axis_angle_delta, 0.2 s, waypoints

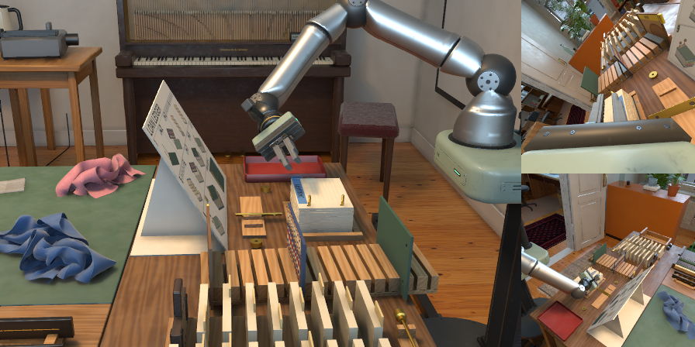R 553 214 140, -22 93 -30, 77 -2 -63, 13. Base. Camera 689 1434 575, -5 -93 -35, -100 6 1

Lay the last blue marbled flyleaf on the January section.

position: 0.6 3.7 0.3; rotation: 0.06 -1.00 0.06 8.9
base: 0.0 0.0 0.0
